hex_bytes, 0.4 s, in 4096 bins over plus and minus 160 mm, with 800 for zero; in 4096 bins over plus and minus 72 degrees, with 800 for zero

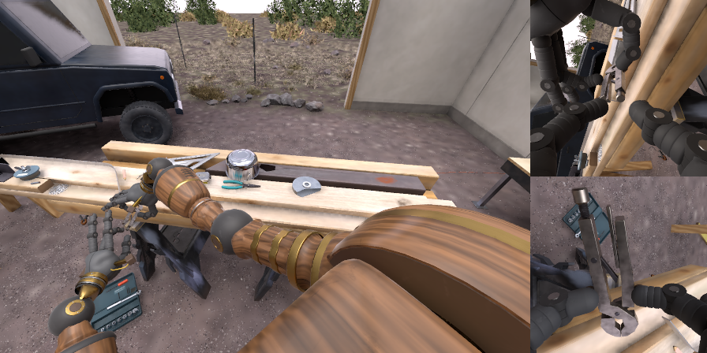R -472 576 478, -64 76 -11, -77 -64 3, 24, tips 0 -24 130, 23 78 145, 0 17 130, -23 78 145. L -450 567 380, -10 16 98, 22 97 -13, 16, tips 0 18 145, 23 -103 129, 0 -16 146, -23 -103 129. Camera 1559, 0 65 76, 100 0 0

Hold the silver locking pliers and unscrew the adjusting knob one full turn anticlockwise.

800800800800800800ED680080080080080080080080080080080080080B8068DD7E77B28B1DE9800800800800800800800800800800800800
